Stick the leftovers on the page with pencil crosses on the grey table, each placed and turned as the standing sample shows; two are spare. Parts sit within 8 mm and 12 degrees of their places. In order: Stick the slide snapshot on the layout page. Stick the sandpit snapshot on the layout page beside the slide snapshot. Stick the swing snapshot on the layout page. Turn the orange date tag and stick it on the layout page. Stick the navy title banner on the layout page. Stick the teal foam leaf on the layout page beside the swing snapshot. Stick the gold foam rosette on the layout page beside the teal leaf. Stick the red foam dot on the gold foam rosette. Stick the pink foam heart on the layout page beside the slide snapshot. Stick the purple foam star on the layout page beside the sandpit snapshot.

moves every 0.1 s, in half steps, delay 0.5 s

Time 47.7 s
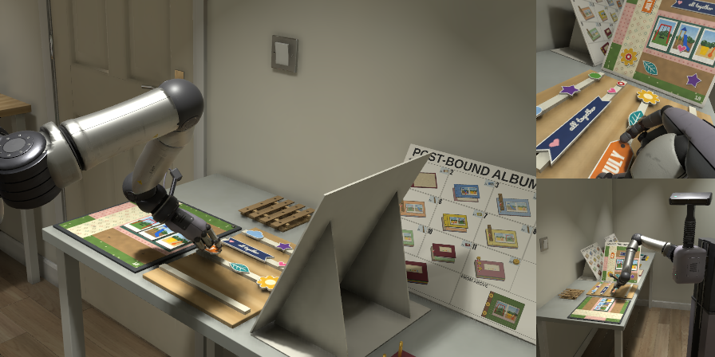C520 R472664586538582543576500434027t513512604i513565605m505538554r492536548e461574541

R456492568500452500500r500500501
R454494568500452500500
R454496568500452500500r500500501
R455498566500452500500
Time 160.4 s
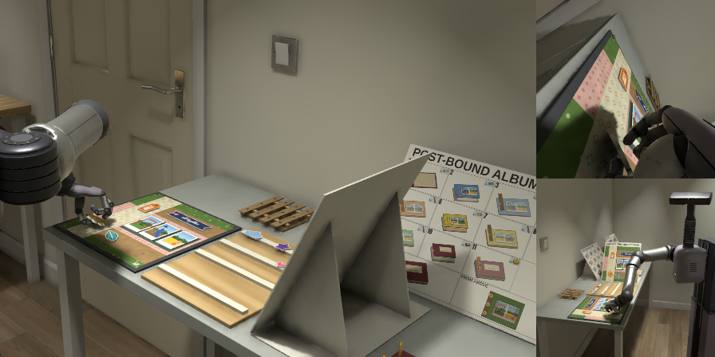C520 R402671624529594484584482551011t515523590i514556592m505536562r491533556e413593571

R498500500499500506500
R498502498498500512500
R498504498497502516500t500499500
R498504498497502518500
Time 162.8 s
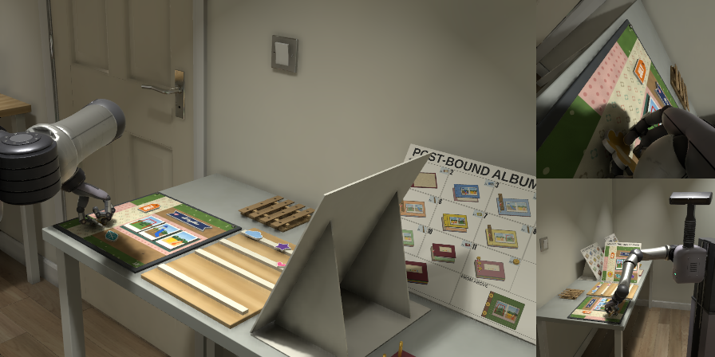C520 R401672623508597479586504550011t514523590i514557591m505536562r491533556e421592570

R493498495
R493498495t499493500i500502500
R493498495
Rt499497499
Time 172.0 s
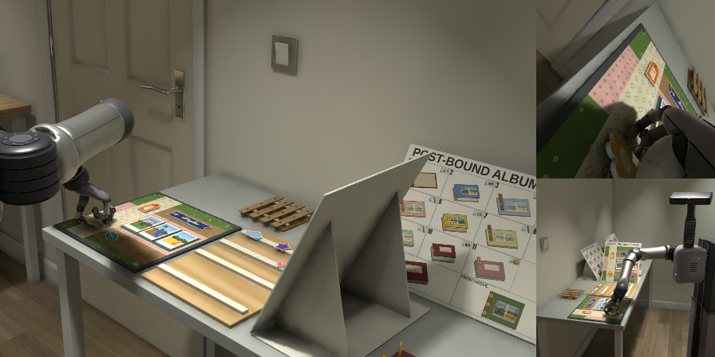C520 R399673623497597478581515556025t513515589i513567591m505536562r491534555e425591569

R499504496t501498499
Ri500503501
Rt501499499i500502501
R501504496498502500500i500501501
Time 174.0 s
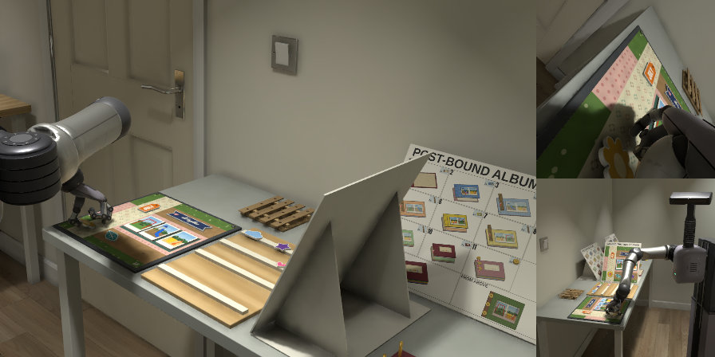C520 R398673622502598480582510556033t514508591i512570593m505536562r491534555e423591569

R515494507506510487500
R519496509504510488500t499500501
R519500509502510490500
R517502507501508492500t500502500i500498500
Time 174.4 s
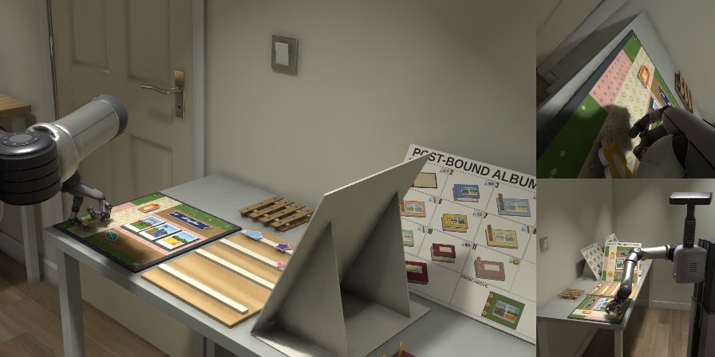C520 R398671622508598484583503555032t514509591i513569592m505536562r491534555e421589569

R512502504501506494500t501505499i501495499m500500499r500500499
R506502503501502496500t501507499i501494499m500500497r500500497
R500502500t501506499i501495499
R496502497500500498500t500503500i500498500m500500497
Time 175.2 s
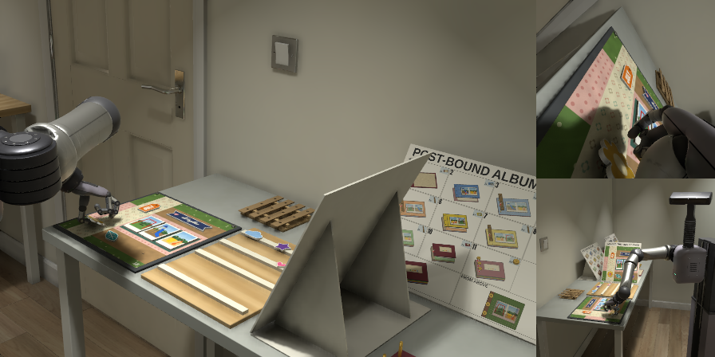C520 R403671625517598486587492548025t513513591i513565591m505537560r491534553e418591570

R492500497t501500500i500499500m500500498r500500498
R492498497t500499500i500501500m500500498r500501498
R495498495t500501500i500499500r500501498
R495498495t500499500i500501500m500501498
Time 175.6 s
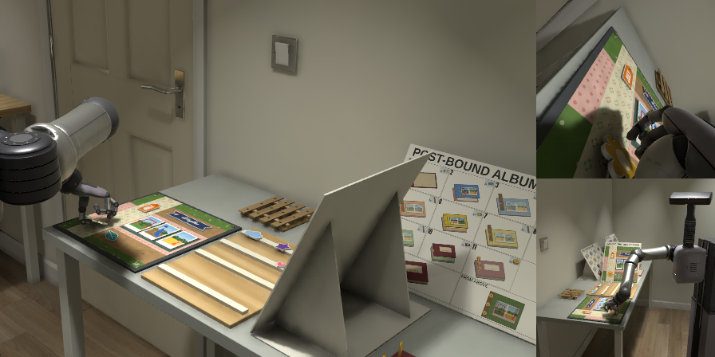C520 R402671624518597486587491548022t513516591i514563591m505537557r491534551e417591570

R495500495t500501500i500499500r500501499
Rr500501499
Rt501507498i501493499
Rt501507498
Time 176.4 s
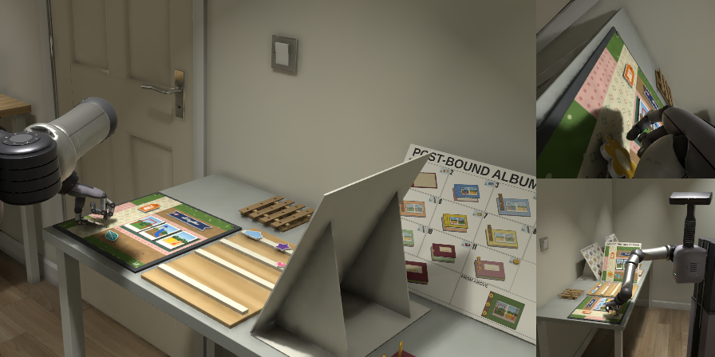C520 R400671623518597486587491548022t513516591i514563591m505538553r491536547e417591570

Rt500503500i500497500
Rt500503500i500497500
Ri500498500
Rt500501500i500499501m500500501
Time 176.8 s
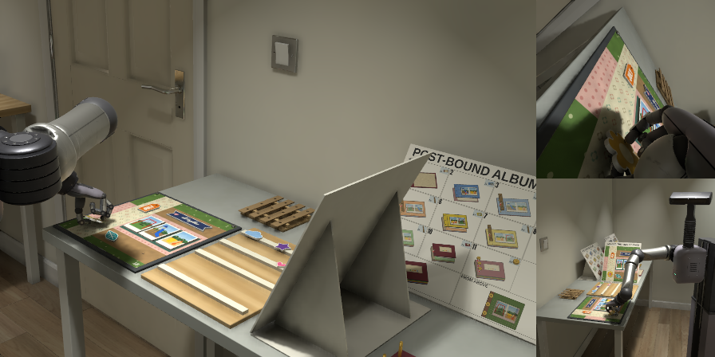C520 R400672623518597486587491548010t514524589i515555590m505538553r491536547e416591570

Ri500500501m500500502r500499502
R500500498500500502500t500499501m500499503r500499503
R500500498498500510500m500499504r500499504
R498504500497500518500i500500501m500499504r500499503
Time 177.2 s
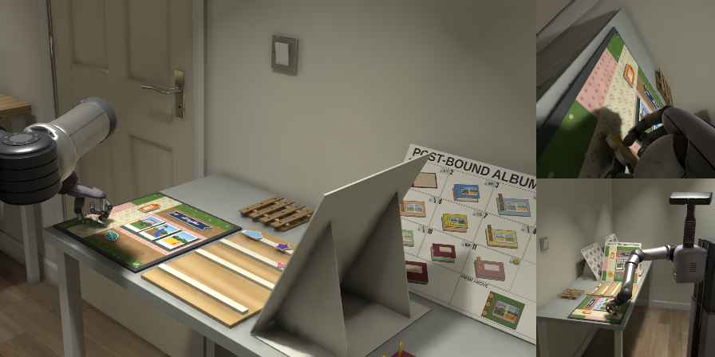C520 R400671623518597486587491548006t514527589i515553590m505538553r491536547e416591570

R498506500494500521500r500499503
R498508500492500521500m500500502
R498508500491500521500m500500502r500500502
R500506500491500521500
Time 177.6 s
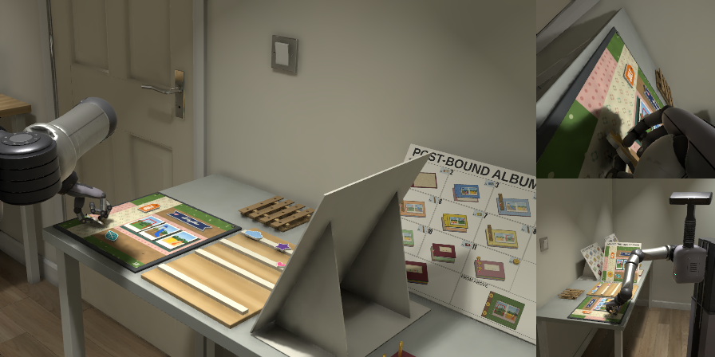C520 R400671623517598486587492548005t514527590i515552590m505537555r491535549e417591570

R500506498491500519500m500500502
R500510498491500519500i500501501r500500501
R498512498489500516500
R498514498491500515500
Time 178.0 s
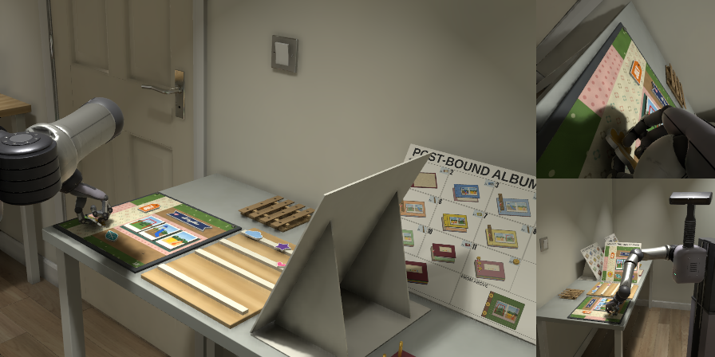C520 R400673623506598483588503548005t514526590i515552591m505536559r492534552e421592570

R498514498492498511500
hold
hold
R496514497498500502500
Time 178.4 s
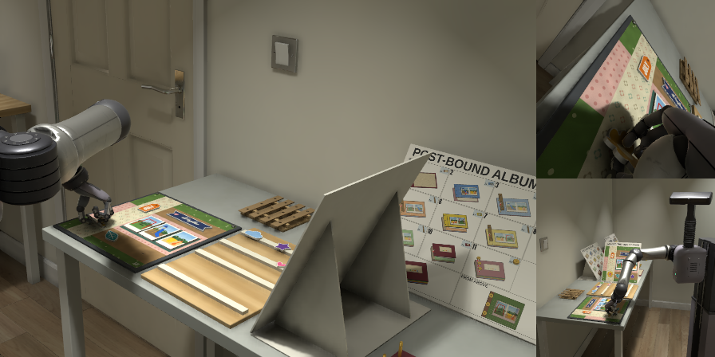C520 R400673623495597478587515547005t515526590i515551590m505536561r492534554e424592569

hold
hold
hold
R492512497498500498500t500501500i499503503
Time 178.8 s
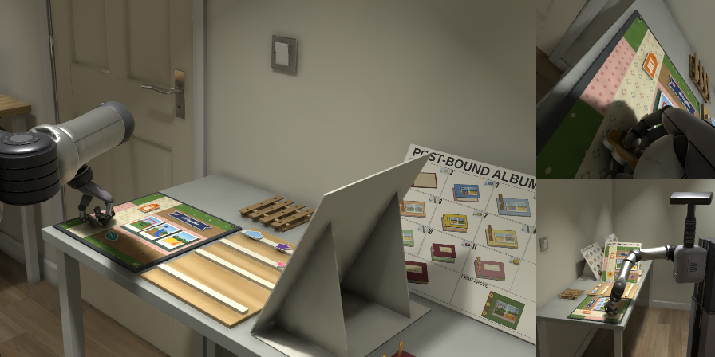C520 R400673623490596475586521547006t515525590i516551589m505536561r492534554e426593568

R491512494501500494500t500498500i499505503m500500501r500500501
R489512494504500490500t500495501i499507503m500500502
R487512492504498488500t500495500i499508503
R487512492504498488500t499495500i498509504
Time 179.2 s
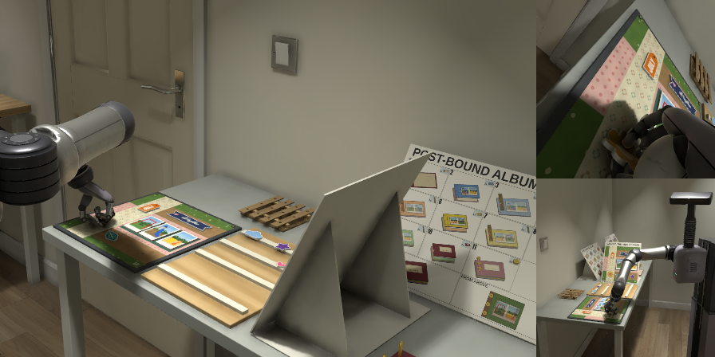C520 R400673623490596476586521547005t515525590i516550589m505536561r492534554e426593568

R487510494504498490500t499493499i498512505
R491510494504500490500t499494499i498512505
R493512495503500492500i498514505
R495512495501500494500t500498500i498513504
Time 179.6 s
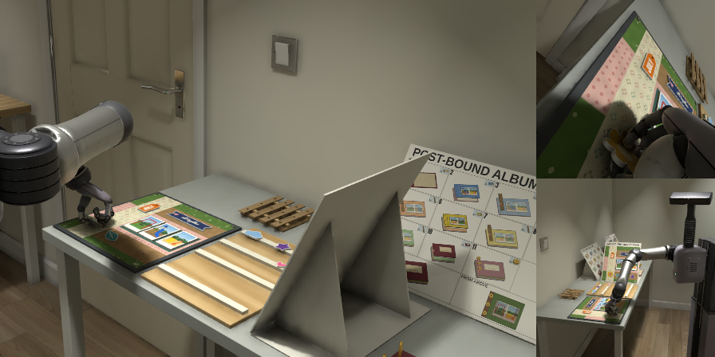C520 R399673623495597478587515547007t515524591i516551587m505536562r492534555e424592569

R495512495501500496500i498513505
Ri498512505
Ri498511505
R502512498498500500500
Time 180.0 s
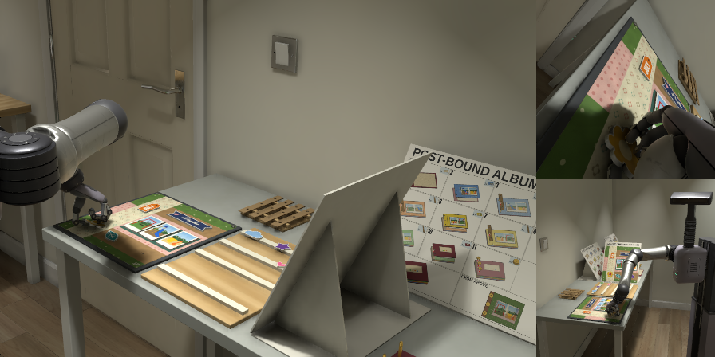C520 R397673622501598481587509548019t514516590i514559589m505536563r491534555e422592569

Ri498510505
hold
Ri498510505
Ri498510505
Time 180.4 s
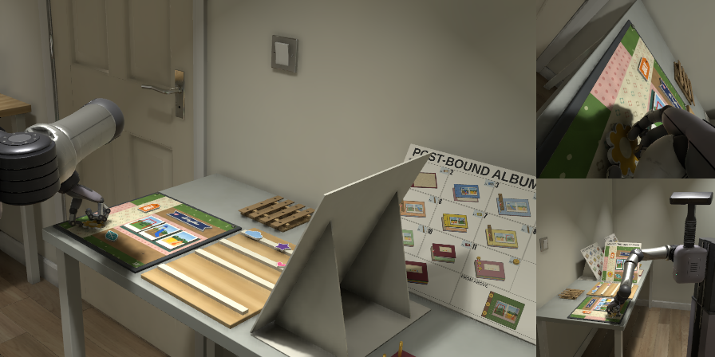C520 R396673622503598483587506548021t514516590i514563590m505536563r492534555e420592570

Ri498510506
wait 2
R505510497
R505504497
R503498496
R501494496
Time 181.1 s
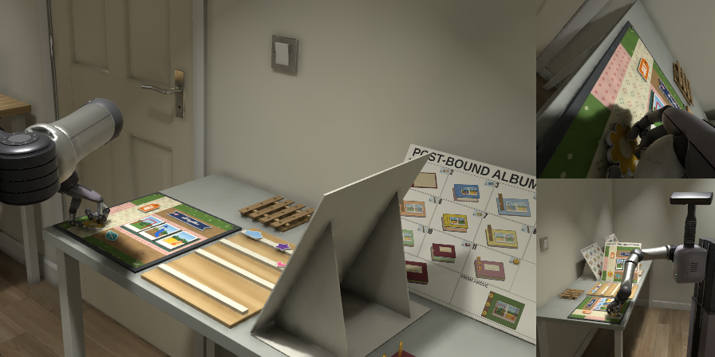C520 R396673622504598483587505549021t514516590i514563591m505536563r491534555e420592570

R499490496
R501486496500502502500t500504500i499506499
R502486498506506501500t501512500i502493497
R504488499514510502500i502490496
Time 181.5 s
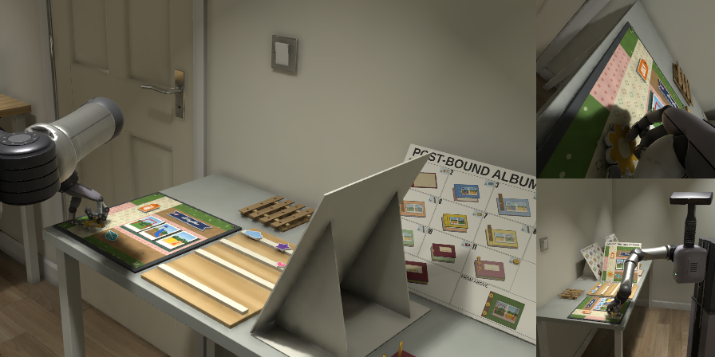C520 R396672622503598483587506549022t514516590i513565593m505536563r491534555e421591570

R504494499520514501500t501507500i502489497
R504496499522514502500i501492499
R504498499522516502500t500499500i501488500
R504498501522514502500t499490500
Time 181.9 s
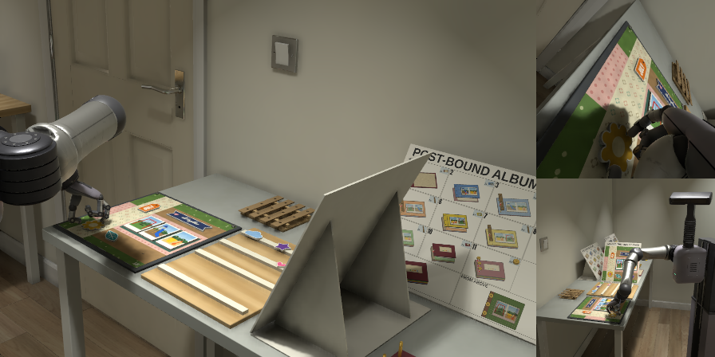C520 R397670622502598483588506547022t514519590i512571594m505536563r491534555e422589569

R504498499524516502500t499494500i500497499m500500499
R504498499524514502500t500498500i501497500m500501500
R506498499524516502500t500508500
R504498499522514502500t500501499i500496499m500500499
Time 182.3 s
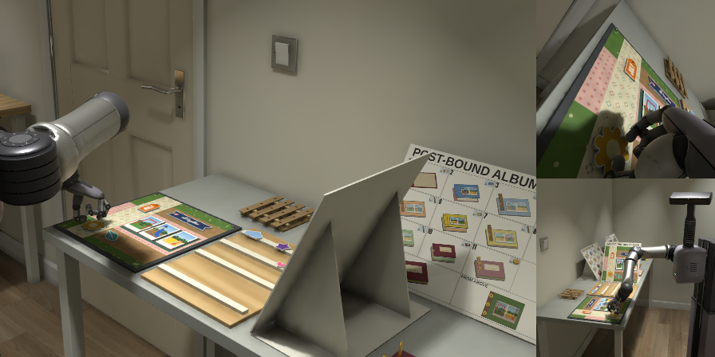C520 R397669622500600494591502541008t515527590i514557592m505536563r491534555e423588569

R502498498514510500500t500502500i500497500m500499500
Rt501503500m500499500
R500498500t500503500m500500501
Rt500504500
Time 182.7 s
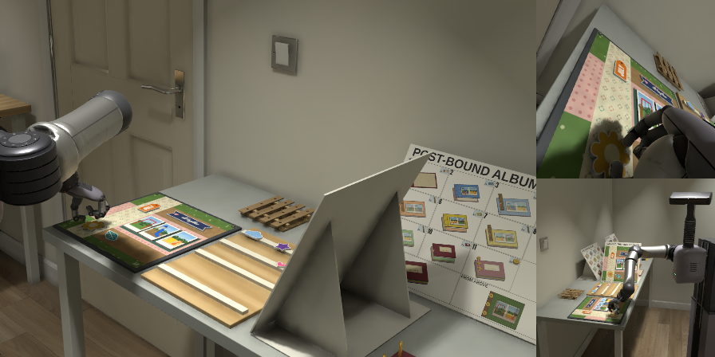C520 R398669622499600508594498533009t514523591i515552592m505537562r491534555e425587569

Rt500503500
Rt500501499i500498498m500500499
Rt500499500i500499500m500501500
Rt500501500i500501500
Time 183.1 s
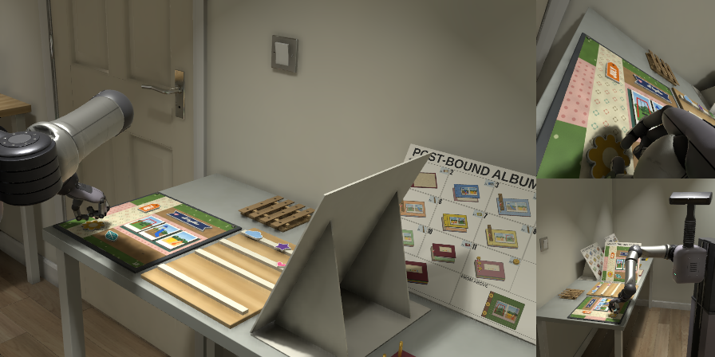C520 R399669623500599514596496528003t515527591i515549592m505536562r491534555e425587568

R498506498i500501501m500500501
R498520498
R498528498
R498526498
R498518498
R498514498
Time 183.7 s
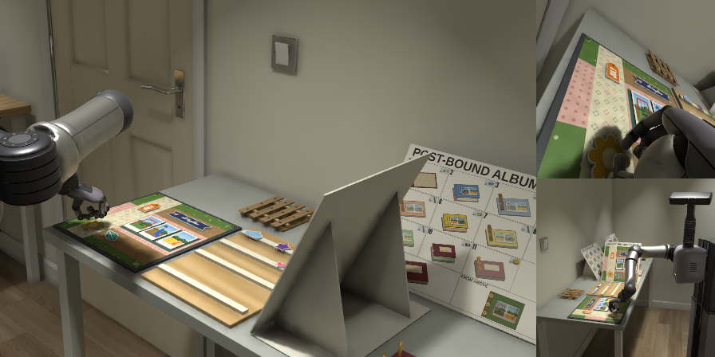C520 R399669623500599514596496528002t514528590i515549592m505537562r491534555e425587568

R500512498
R500512498
hold
Rt500500502
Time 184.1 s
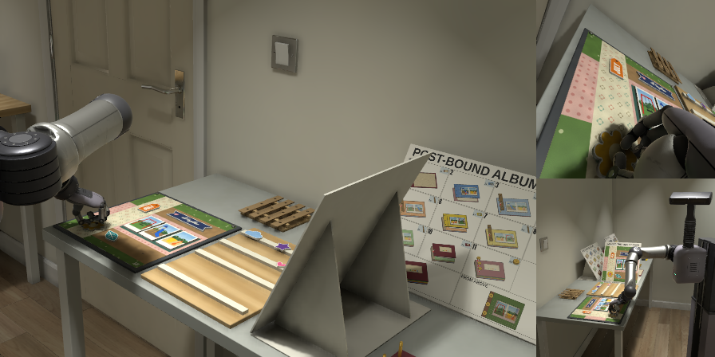C520 R399673623500599514596496528000t515530590i515549592m505536563r492534555e424590569

Rt500499501
Rt500501500i500497499m500500499
R500510500t500504499i500495498m500500497r500500498
R500498500i501495498e504502499
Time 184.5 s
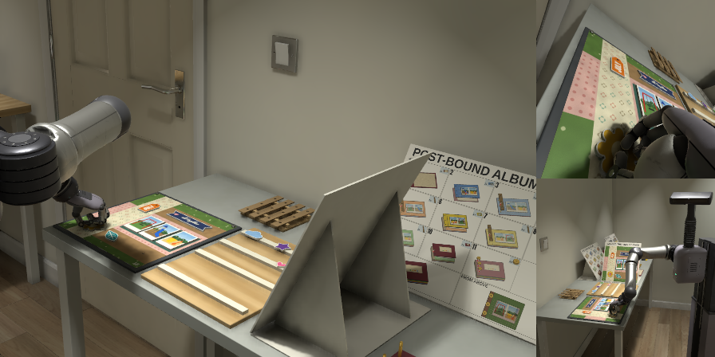C520 R398673622500599515596496528000t515530589i516549591m505536563r491534555e424590569

R504484499m500500497r500500498e513494496
R515466492500502500500i500499500m500500497r500500498
R533452483502504500500t500493502i499508502m500500502r500499502
R560450469502508500500t499485502i497516502m500500502
R590456458504512501500t499485503
R610466449504514501500t499489502m500500502
R619472444504514501500t500496500
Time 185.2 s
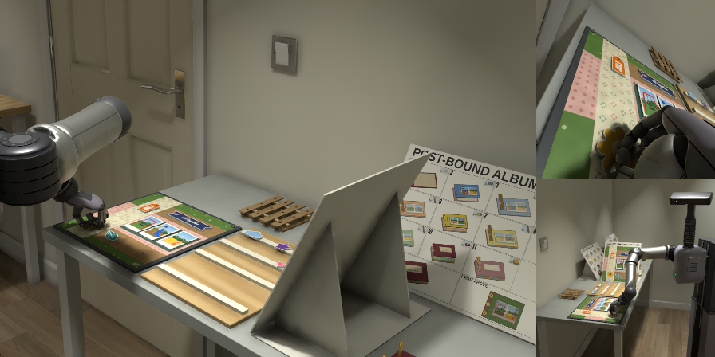C520 R399673622500599514596496528000t515534588i516544589m506536559r492534553e426589568

R621480443504514501500i500501500
R621484443502514500500
R623488443502516500500
R623490443502516502500e582486418
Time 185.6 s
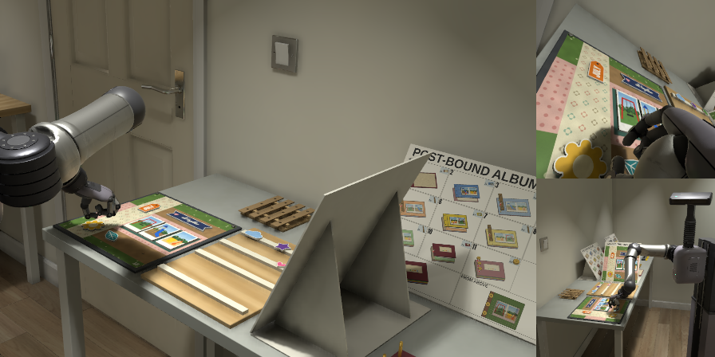C520 R407666619500599515597496525012t514522591i514557592m506536561r492533555e433583565

R623492443504516503500e579492412
R623494441504516501500e571496410
R623496441504514501500e564498407
R621496443504514501500e556500406
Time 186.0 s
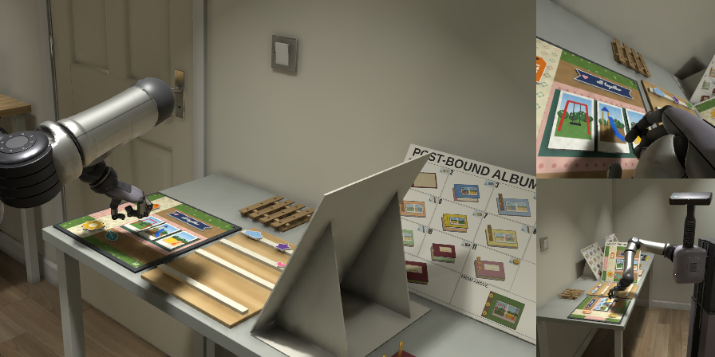C520 R430662608501598518599496516017t514518591i514560592m506536562r492533555e452576552

R621498443504514501500e550506405
R621498443502516500500e544510404
R623500443502516500500
R623500443504516501500
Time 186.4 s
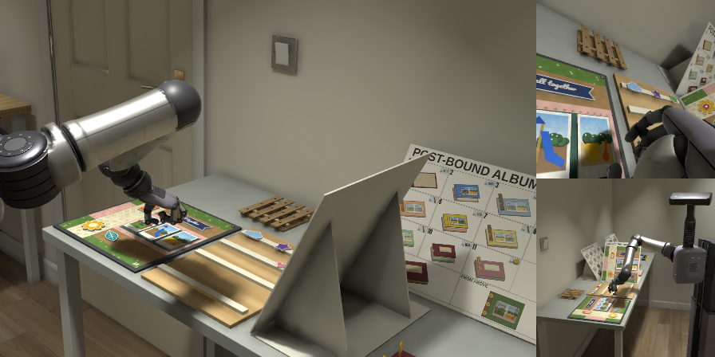C520 R451660599501598520600498507017t514518591i514560592m506536562r492533555e465575537

R623502443504514501500
R623502443504514499500
R621504443504514499500
R621506443504516501500
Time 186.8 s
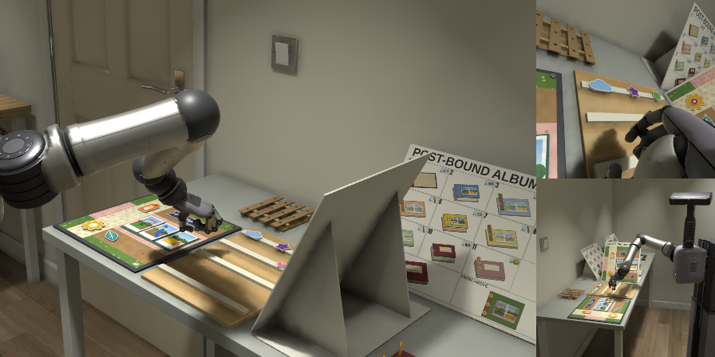C520 R472660589502598522600498498017t514518591i514560592m506536562r492533555e473576521

R617508444504516501500
R610510447502514500500
R593512454502510500500
R575512466
